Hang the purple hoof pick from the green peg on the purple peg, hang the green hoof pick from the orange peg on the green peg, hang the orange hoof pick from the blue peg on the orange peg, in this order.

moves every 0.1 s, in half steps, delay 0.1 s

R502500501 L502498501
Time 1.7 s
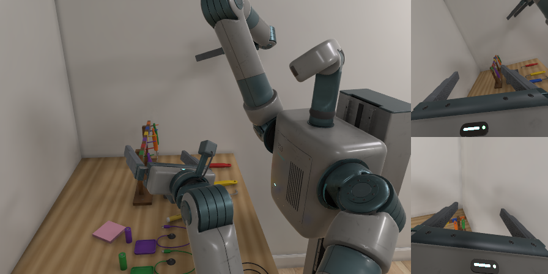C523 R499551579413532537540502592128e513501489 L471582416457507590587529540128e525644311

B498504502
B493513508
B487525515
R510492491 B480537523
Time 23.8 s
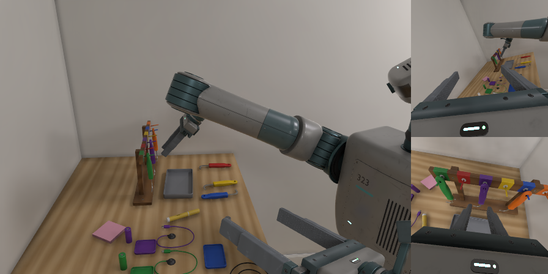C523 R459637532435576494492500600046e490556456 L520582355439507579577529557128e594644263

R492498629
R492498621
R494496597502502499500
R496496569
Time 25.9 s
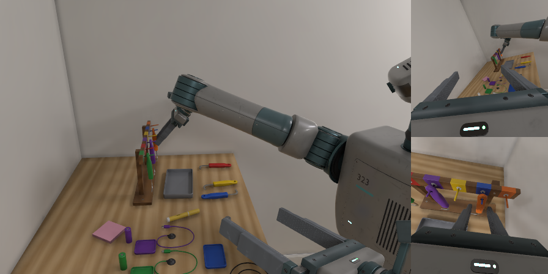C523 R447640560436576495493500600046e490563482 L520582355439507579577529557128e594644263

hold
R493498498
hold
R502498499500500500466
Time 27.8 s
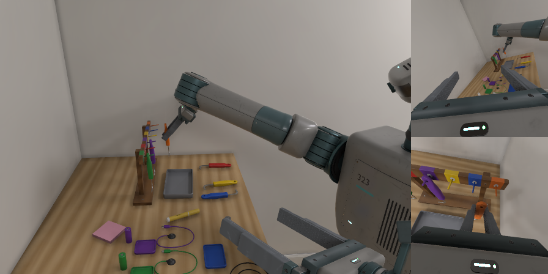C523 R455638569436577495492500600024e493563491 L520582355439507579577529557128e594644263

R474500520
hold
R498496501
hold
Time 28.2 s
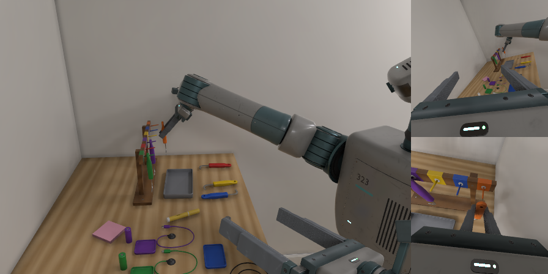C523 R451639575435576495492500600024e494566496 L519582355439507579577529557128e594644263

hold
hold
R493498498
R483500498
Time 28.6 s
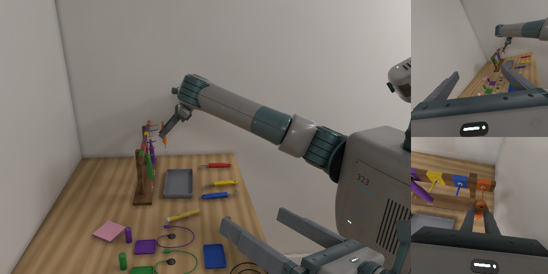C523 R451639575435576495493500600024e494566496 L520582355439507579577529557128e594644263

R474502497
R472502497
R470502498
R468502496
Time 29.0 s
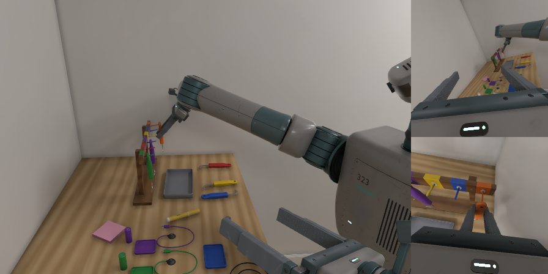C523 R447639575435576495492500600024e493567496 L520582355439507579577529557128e594644263

R474502497
R481502497
R491500498
hold
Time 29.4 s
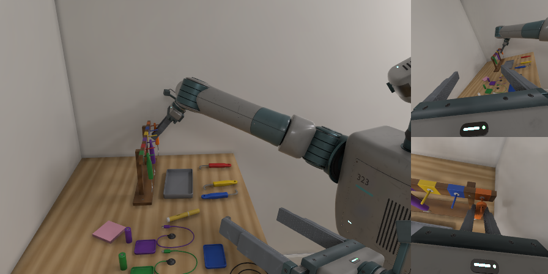C523 R442640574435576495492500600024e493568496 L520582355439507579577529557128e594644263

hold
hold
R502496499500500500522
hold
hold
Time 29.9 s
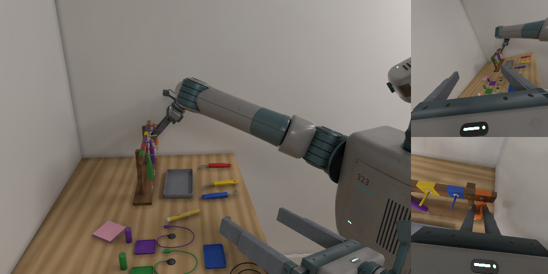C523 R441641574435576495493500600024e493569496 L520582355439507579577529557128e594644263

hold
R513492501
R527484501
R555468504
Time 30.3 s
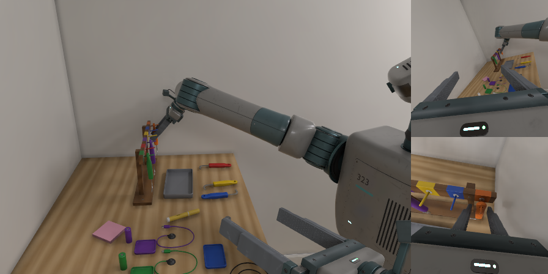C523 R442641574435576495493500600046e493568496 L520582355439507579577529557128e594644263

R582452504
R604442507
R614438506
R604444507
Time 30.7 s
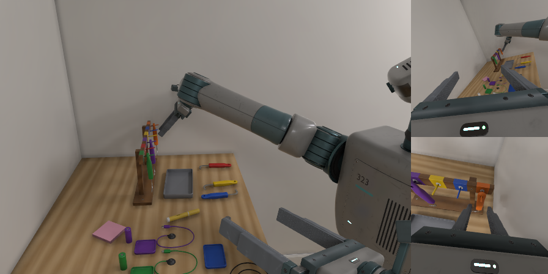C523 R453634575435576496493500600046e495563496 L520582355439507579577529557128e594644263

R583454506
R555470504
R530484502
hold
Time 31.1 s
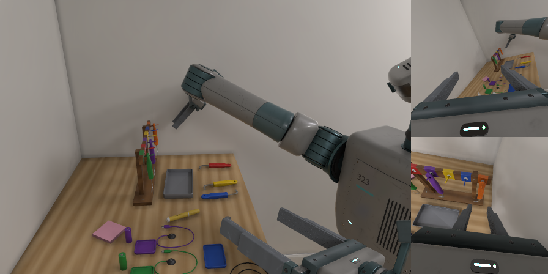C523 R468626577435576496493500600046e498558498 L520582355439507579577529557128e594644263

R504496499
hold
hold
hold
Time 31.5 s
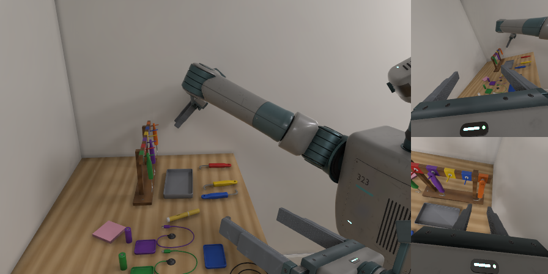C523 R469626577435576495492500600046e498558498 L520582355439507579577529557128e594644263

hold
hold
hold
hold
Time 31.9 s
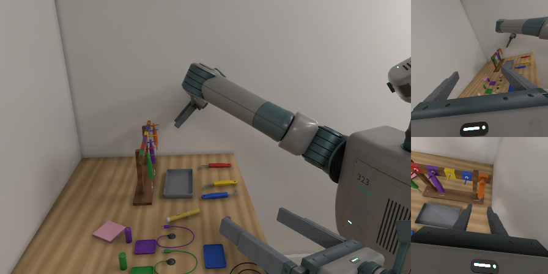C523 R469626577435576495493500600046e498558498 L520582355439507579577529557128e594644263

done
